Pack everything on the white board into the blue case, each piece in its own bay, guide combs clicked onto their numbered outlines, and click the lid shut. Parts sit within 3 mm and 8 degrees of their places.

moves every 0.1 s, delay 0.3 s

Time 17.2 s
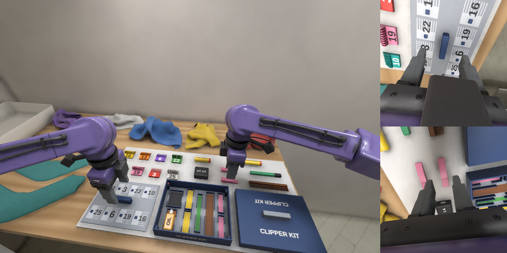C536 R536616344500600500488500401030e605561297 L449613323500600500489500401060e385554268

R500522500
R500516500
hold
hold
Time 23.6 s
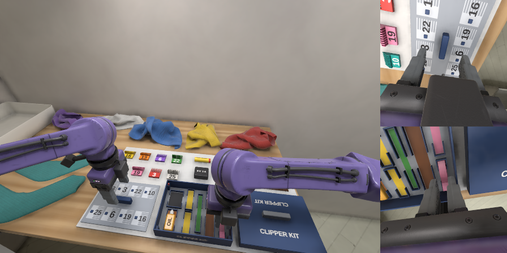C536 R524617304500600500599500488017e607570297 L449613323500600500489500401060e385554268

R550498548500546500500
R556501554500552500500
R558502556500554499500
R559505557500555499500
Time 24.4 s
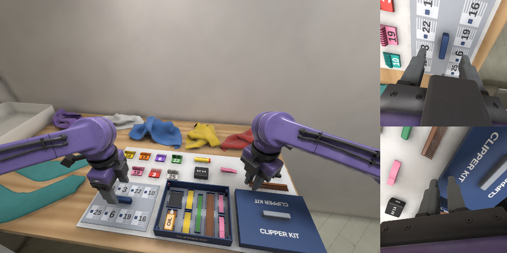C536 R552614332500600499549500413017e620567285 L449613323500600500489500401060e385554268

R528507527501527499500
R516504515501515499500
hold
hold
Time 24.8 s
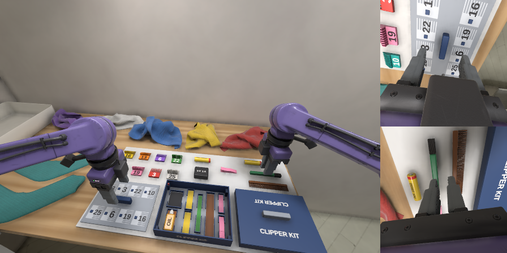C536 R569617348500600499497499400017e621569283 L449613323500600500489500401060e385554268

hold
R500500500500500500500
hold
R499501500500500500506
R498507500
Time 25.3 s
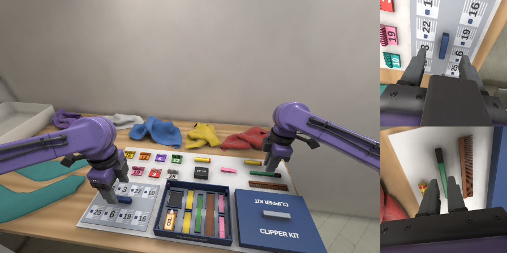C536 R572618351500600500488500401017e621569284 L449613323500600500489500401060e385554268

R498514501
R498519501
R499520500
R500518500
R500514500
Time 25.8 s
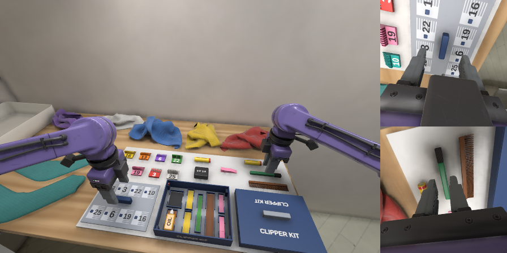C536 R571620351500600500488500401023e621570284 L449613323500600500489500401060e385554268

R500509500
hold
hold
hold
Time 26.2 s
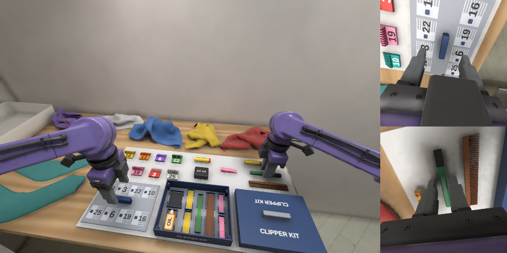C536 R571626351500600500488500401023e621571284 L449613323500600500489500401060e385554268

R500500500500499500485
hold
hold
hold
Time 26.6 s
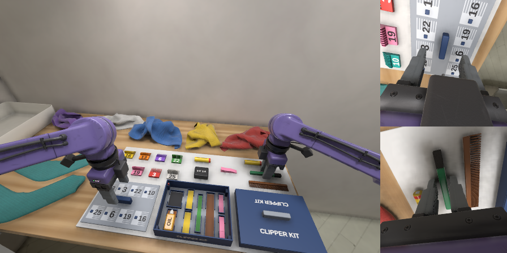C536 R571627351500600500488500401023e621572284 L449613323500600500489500401060e385554268

R500499500
R500495500
R500490500
R500481500
R499475499
R495470497500497500500e498492501
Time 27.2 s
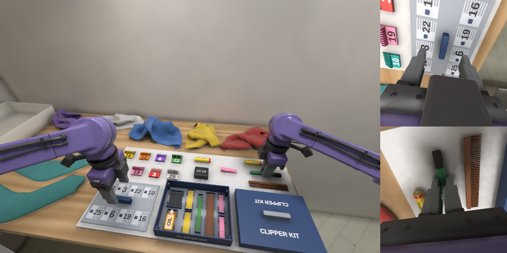C536 R571627351500600500489500401011e621572284 L449613323500600500489500401060e385554268

R489470493500492500500
R473477485500481500500
R456486476500469500500
R440494467500458500500e488498514
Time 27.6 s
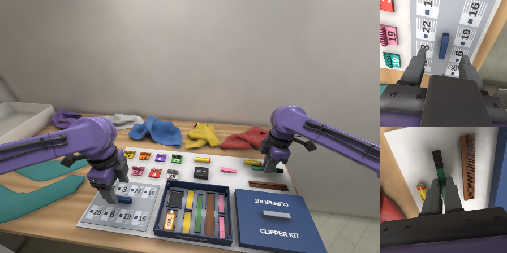C536 R571620351500600500490500401011e621569284 L449613323500600500489500401060e385554268

R431498462500451500500e482499520
R427501459499447500500e477501525
R425502458499446500500e471500529
R425502457499446501500e463501532
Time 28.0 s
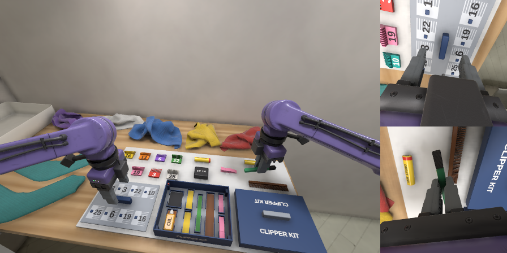C536 R558613344500600501520500402011e619567286 L449613323500600500489500401060e385554268

R425503458500447501500e459501532
R429503460500450501500e456504531
R437503464500455501500e455506528
R453503474499467501500
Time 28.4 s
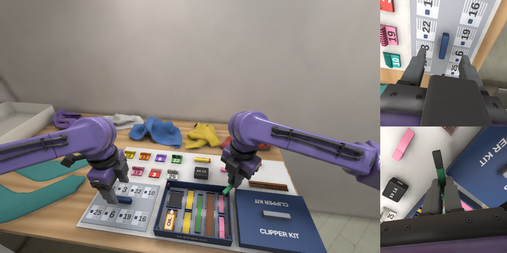C536 R533614330501600500574500433011e609567296 L449613323500600500489500401060e385554268

R471502484499479501500
R486501493500490501500
R495500497
hold
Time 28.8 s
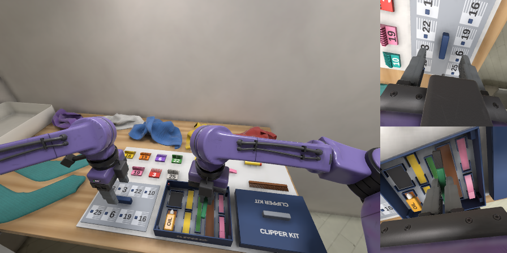C536 R512615317500600500598500480011e595568305 L449613323500600500489500401060e385554268

hold
hold
R501509500502500500500
R501518500503500499500
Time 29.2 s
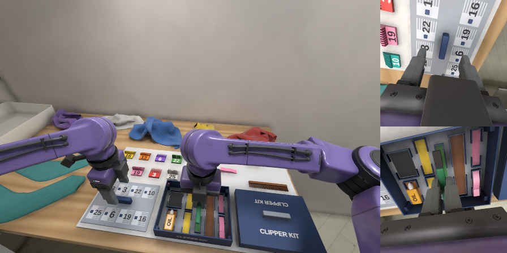C536 R508615315500600500599500489011e591569306 L449613323500600500489500401060e385554268

R501523500504500499500
R501522500e501513501
R501516500e500513501
R501511500
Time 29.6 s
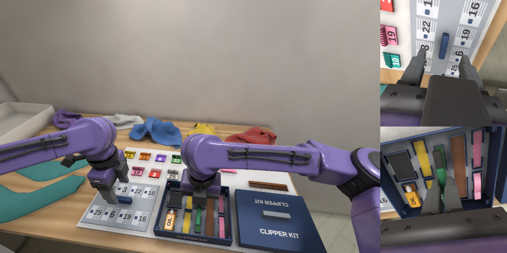C536 R509619315500600502599500489011e592570306 L449613323500600500489500401060e385554268

R500506499
R500505498
R500504498498500500500
R500503499496500501500
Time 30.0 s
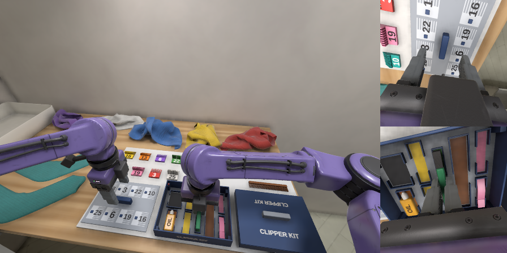C536 R509625315500600504599500489011e592574307 L449613323500600500489500401060e385554268

R500502500495500501500
hold
R500500500499500500500
hold
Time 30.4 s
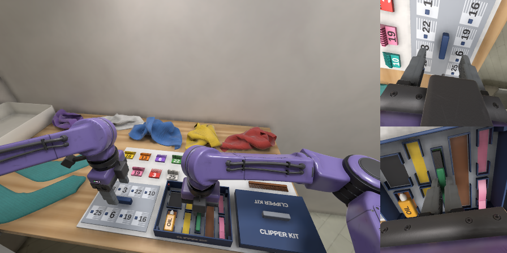C536 R509626315500600502599500489011e592575307 L449614323500600500489500401060e385554268

hold
R500500500500500500505
hold
hold
hold
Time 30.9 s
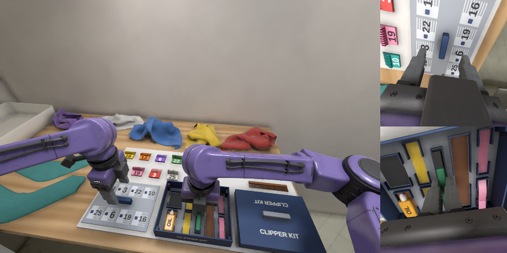C536 R509626315500600500599500489011e592576307 L449613323500600500489500401060e385554268

R500498500
R500493500
R500485500
R500476500
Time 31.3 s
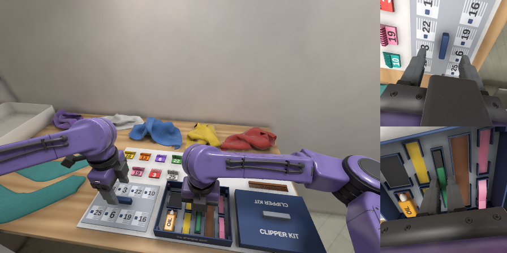C536 R509626315500600500599500489016e592576307 L449613323500600500489500401060e385554268

R500472502500502500500
R500473505500506499500e499481498
R501479513500518499500e499484498
R503488526500533500500e498486498
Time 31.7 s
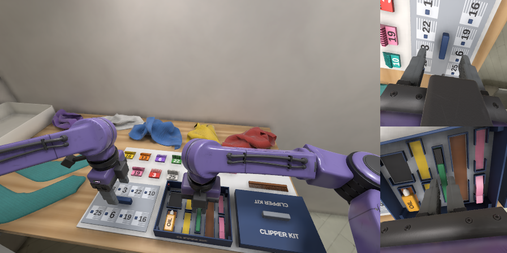C536 R509621315500600500599500489016e592573307 L449614323500600500489500401060e385554268

R504495537500547500500e496486499
R505500545500557500500e495485499
R505502549500562500500e492486500
R505505551501565500500e489487501
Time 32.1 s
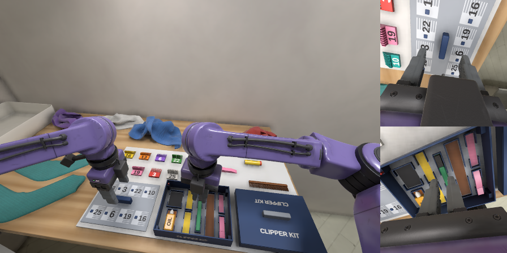C536 R509614319500600500596500472016e591566306 L449613323500600500489500401060e385554268

R505508550501563500500e486491503
R505511548501560500500e484493504
R504511540501550500500e486496504
R503509528501535500500
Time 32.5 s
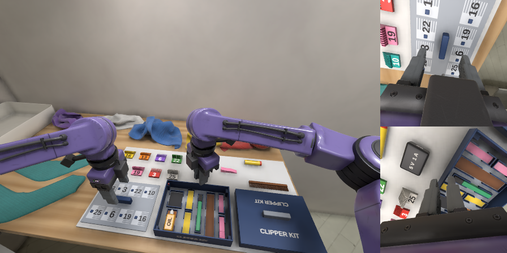C536 R510615337500600499547499412016e589562306 L449613323500600500489500401060e385554268

R501505515501520500500
R501502506
hold
hold
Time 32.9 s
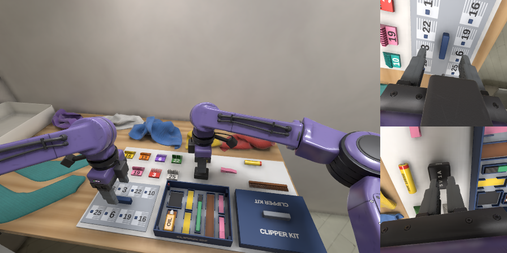C536 R512618349500600500494500400016e584560307 L449613323500600500489500401060e385554268

hold
R500502500500500500537
R500504500
R500509500
R500512500
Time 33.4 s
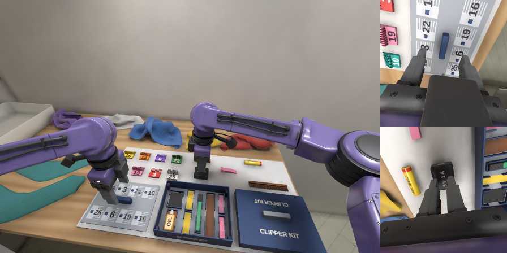C536 R512618350500600500489500401016e583560307 L449613323500600500489500401060e385554268

R500514499
R500515499
R500514500
R500512500
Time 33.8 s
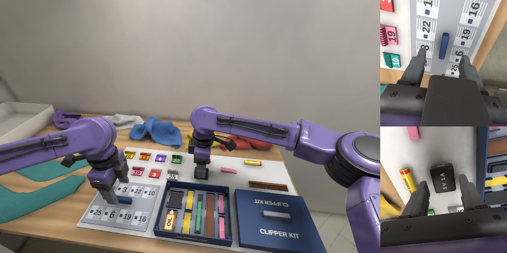C536 R512621351500600500489500401053e583561307 L449613323500600500489500401060e385554268

R500508500
hold
hold
R500500500
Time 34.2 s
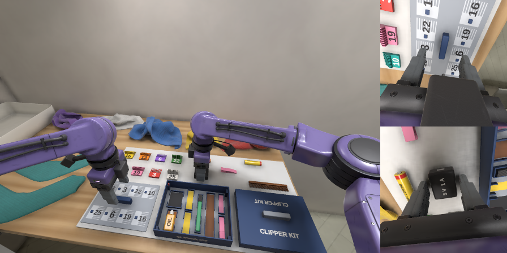C536 R511626350500600500489500401053e583563308 L449613323500600500489500401060e385554268

hold
hold
R500500500500500500485
hold
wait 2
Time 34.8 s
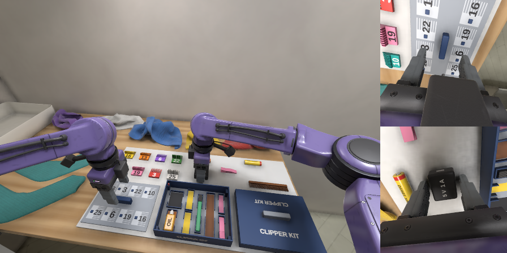C536 R512627350500600500489500401052e583563308 L449613323500600500489500401060e385554268

R500496500500500500496
R500490500e501499499
R500479500
R500468500
R499463499500498500500
R497467496500494500500
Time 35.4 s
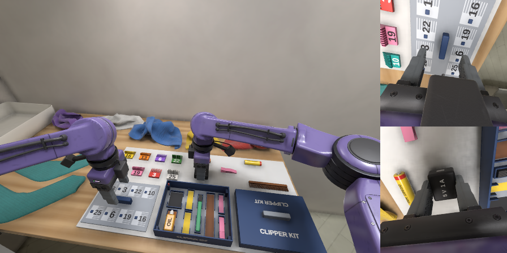C536 R511626350500600500489500401041e583563308 L449613323500600500489500401060e385554268

R491477490500482500500e496495500
R484488482500467500500e495504503
R477496473499452500500e491510506
R472499468500443500500e489513507
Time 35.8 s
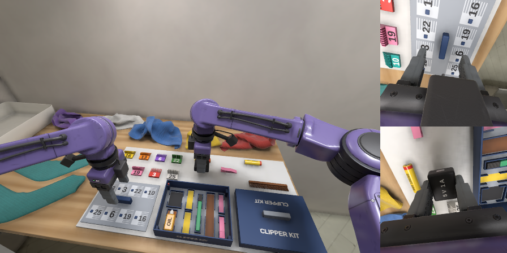C536 R511614350500600500491500400041e583557307 L449613323500600500489500401060e385554268

R469501465500438500500e486516508
R468503465500436500500e484518508
R469505465500437500500e483520508
R471506467500440500500e483520507
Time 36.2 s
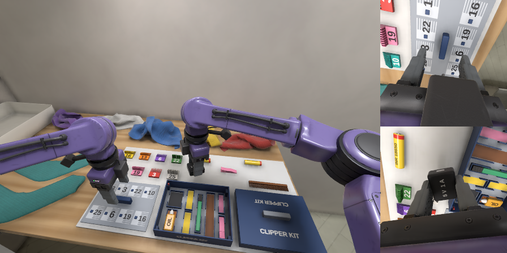C536 R505612342500600500538500408041e581559308 L449613323500600500489500401060e385554268

R477506473500450500500e484519506
R484505481500465500500
R491503489499480500500
hold
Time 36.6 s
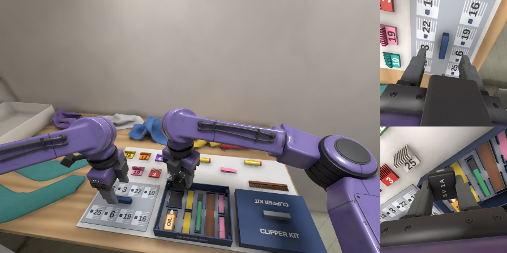C536 R494613330500600500591500458041e575566310 L449613323500600500489500401060e385554268

hold
hold
hold
R500509500504500500500
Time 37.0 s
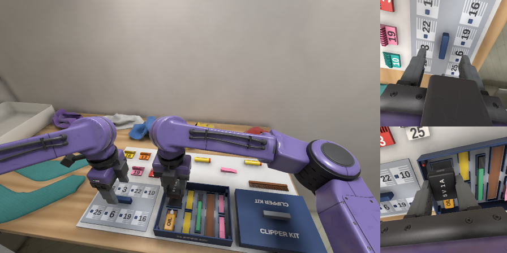C536 R490614325500600500599500489041e572569311 L449613323500600500489500401060e385554268

R500517499508500500500
R500523499509500499500
R500521500507500499500
R500516500
R500511500e499511501
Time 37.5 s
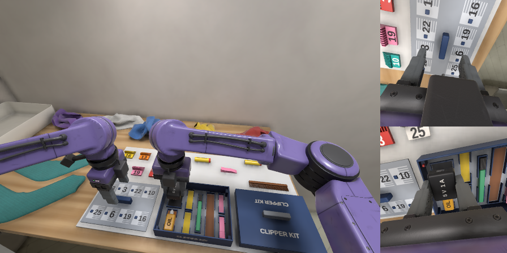C536 R490617325500600503599500489041e572570311 L449613323500600500489500401060e385554268

R500507499e502508500
R500505498499500501500
R500506499495500501500
R500506500490500501500
